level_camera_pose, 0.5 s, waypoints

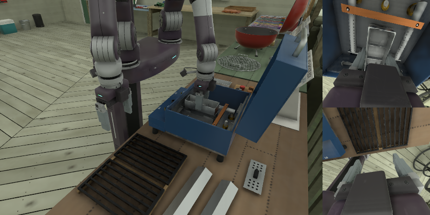R -143 377 499, 0 100 1, -53 1 -85, 94. L 177 454 702, 3 100 2, -53 3 -85, 55. Base. Camera 594, 0 56 83, 100 0 0
R464594375500600501447501415094 L544613425503600502447503415055 B500500500

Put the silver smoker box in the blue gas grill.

R464594375500600500447500415094 L544615426508600505447509415045 B500501500
